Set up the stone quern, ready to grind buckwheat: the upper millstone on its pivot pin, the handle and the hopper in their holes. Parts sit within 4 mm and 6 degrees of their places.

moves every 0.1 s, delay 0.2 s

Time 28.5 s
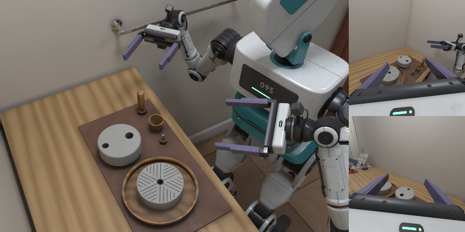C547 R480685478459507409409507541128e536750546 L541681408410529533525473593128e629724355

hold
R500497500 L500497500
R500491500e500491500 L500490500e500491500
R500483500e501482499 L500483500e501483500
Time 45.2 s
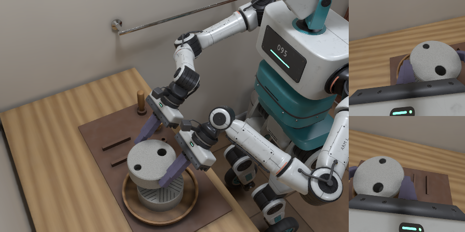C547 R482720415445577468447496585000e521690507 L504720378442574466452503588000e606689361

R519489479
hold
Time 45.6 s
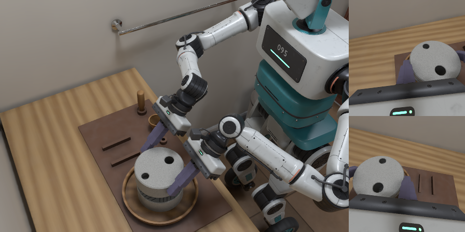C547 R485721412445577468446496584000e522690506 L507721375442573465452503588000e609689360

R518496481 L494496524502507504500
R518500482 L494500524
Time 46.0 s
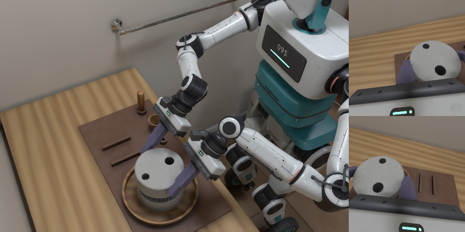C547 R485723411445577468446496584000e522691506 L507723375442573465452503587000e609690360

R516501481e501500497 L492502524
R516502482e500497498 L492502524
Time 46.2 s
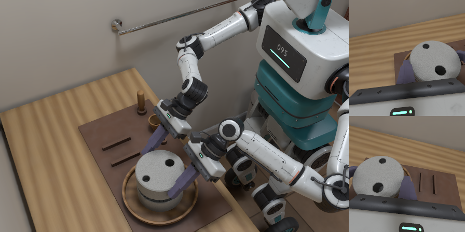C547 R486726411445577468446496584000e522692506 L507726375442573465452503588000e610691360

R516500481e501498496 L492501524
R517498482e501499496 L493499524
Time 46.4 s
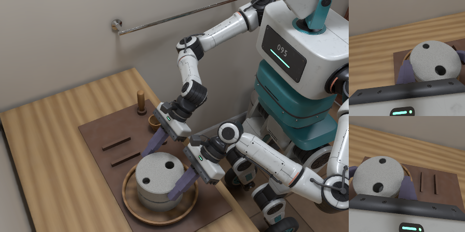C547 R486729411445577468446496584000e522693507 L507729375442573465452503588000e610692360

R517499482
hold
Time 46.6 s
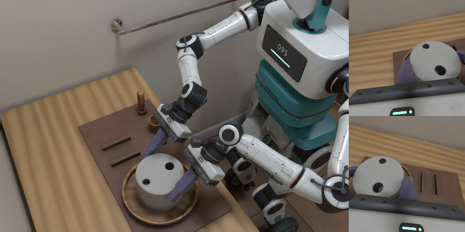C547 R485730411444576467446497584000e522692508 L507729375441573465452503587000e611693360

hold
R513499487 L495499518
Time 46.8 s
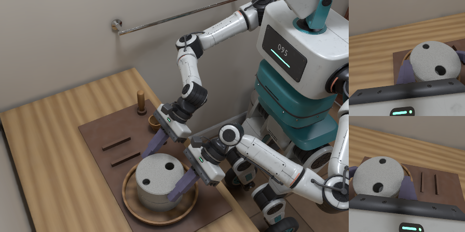C547 R485730411444576466446497584000e521692508 L507729375440572465452503587000e611693360

R509499492 L498499512
R506499498 L501499506
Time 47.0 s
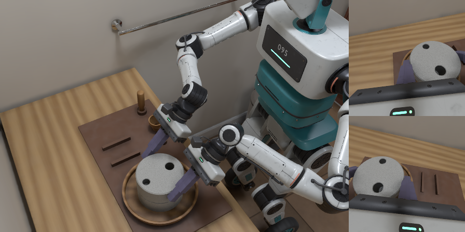C547 R485730411444576466446497584000e521692508 L507729375440572465452502588000e611693360

R503499503 L503499501
R500499506 L505499497
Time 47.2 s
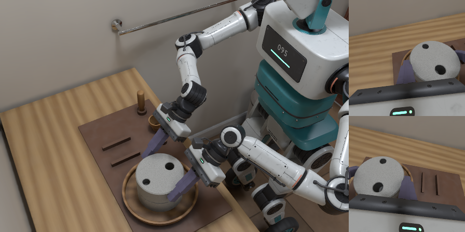C547 R486730411445575463444499583000e521692510 L507729375438572468455501589000e613693359

R497498507 L505499494
R497500505 L503500496
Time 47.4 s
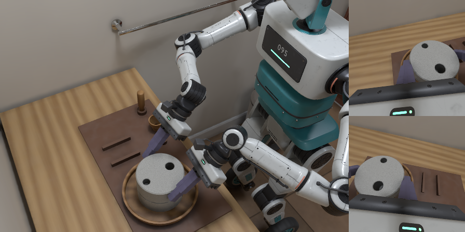C547 R486729412446575462442500582000e520693511 L508729375437572470457500590000e614693359

hold
L500499499
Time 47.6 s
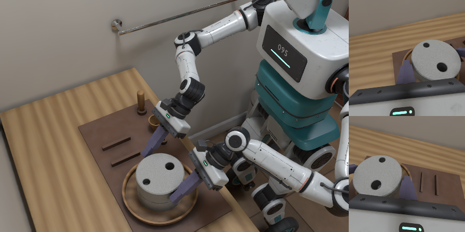C547 R485729414446575462442500582000e520693513 L509729373437572470457500590000e616693358

hold
hold
hold
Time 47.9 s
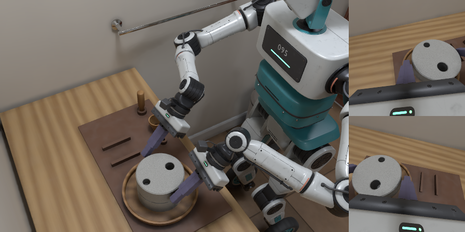C547 R485729414446575462442500581000e520693513 L509729373437572470457500590000e617693358

R496492504 L506493503500501500500
R490484509500501500500 L513485508500502500500
R480479518 L520476514500504499500
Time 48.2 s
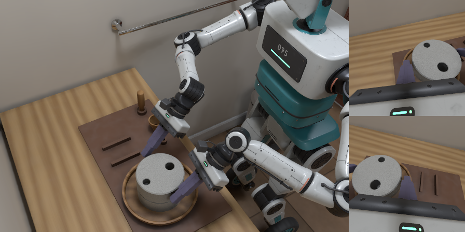C547 R485729414446575462442500581000e520693513 L509729373437572470457500590000e617693358

R471478526499502501512 L525470520500506498500e511483491
R466479532499503502500 L525468527501508499500
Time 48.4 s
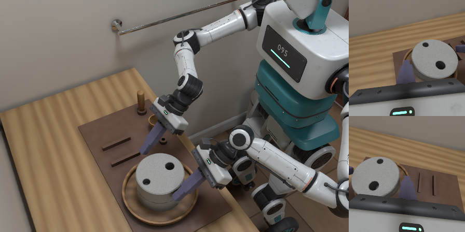C547 R483726416446575462443500582000e519691515 L512726375437572471459500591000e618691357

R464480533499504502540 L523469533501509499510
R463481534499504502500 L518472540500510498507
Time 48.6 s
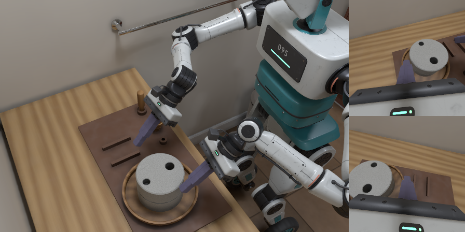C547 R475720423445574463444500583000e516688522 L518718381436572475464500593000e621686355

R462483535499504502540 L512476546500511498513
R462484535499505502527 L504483551501512499500
